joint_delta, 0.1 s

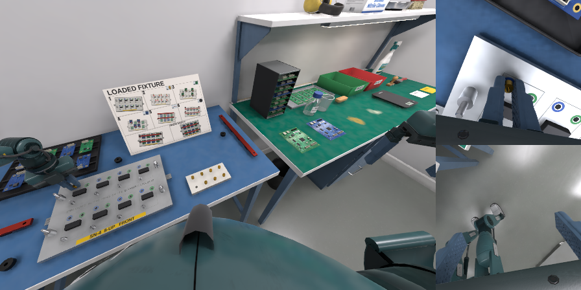R joints 100 103 -79 124 -80 109 -135, 266 -446 269, 0 0 -100, -39 -92 1, 110. L joints 87 71 -114 77 -85 64 -140, 440 511 30, 0 0 -100, 57 -82 0, 11. Torso joints 456. Base. Camera 110 -8 536, 70 -7 -72, -10 -99 0

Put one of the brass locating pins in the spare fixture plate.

L498499500498501498499515 B500500500
